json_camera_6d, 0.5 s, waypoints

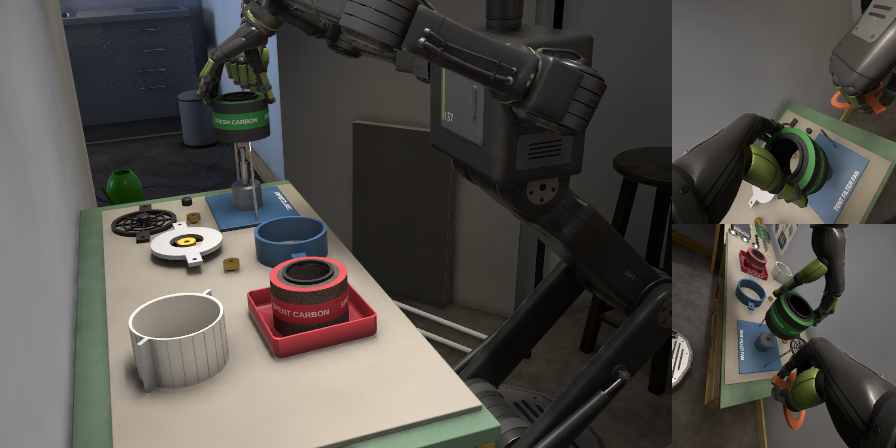R -164 -263 1423, 4 92 39, -29 39 -87, 5, tips 15 31 125, 17 56 127, 7 45 63, -10 43 56, -22 42 51. L -176 -231 1266, 6 92 39, 99 0 -15, 96, tips 15 10 124, 21 -104 125, 4 -103 125, -12 -98 121, -28 -106 101. Base. Camera 486, -4 -92 -38
{"right": {"position": [-0.164, -0.263, 1.423], "rotation": [0.955, 0.076, -0.287, -0.294, 0.386, -0.874], "gripper": 0.005, "thumb": [0.015, 0.031, 0.125], "index": [0.017, 0.056, 0.127], "middle": [0.007, 0.045, 0.063], "ring": [-0.010, 0.043, 0.056], "little": [-0.022, 0.042, 0.051]}, "left": {"position": [-0.176, -0.231, 1.266], "rotation": [0.135, -0.396, 0.908, 0.989, 0.000, -0.147], "gripper": 0.096, "thumb": [0.015, 0.010, 0.124], "index": [0.021, -0.104, 0.125], "middle": [0.004, -0.103, 0.125], "ring": [-0.012, -0.098, 0.121], "little": [-0.028, -0.106, 0.101]}, "base": [0.000, 0.000, 0.000]}

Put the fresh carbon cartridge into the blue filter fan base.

{"right": {"position": [-0.164, -0.263, 1.423], "rotation": [0.955, 0.076, -0.287, -0.294, 0.386, -0.874], "gripper": 0.000, "thumb": [0.016, 0.046, 0.120], "index": [0.019, 0.041, 0.121], "middle": [0.006, 0.045, 0.063], "ring": [-0.010, 0.043, 0.055], "little": [-0.021, 0.042, 0.051]}, "left": {"position": [-0.176, -0.226, 1.269], "rotation": [0.134, -0.405, 0.904, 0.989, -0.001, -0.147], "gripper": 0.083, "thumb": [0.014, -0.016, 0.128], "index": [0.020, -0.089, 0.128], "middle": [0.004, -0.093, 0.126], "ring": [-0.013, -0.095, 0.122], "little": [-0.028, -0.106, 0.101]}, "base": [0.000, 0.000, 0.000]}
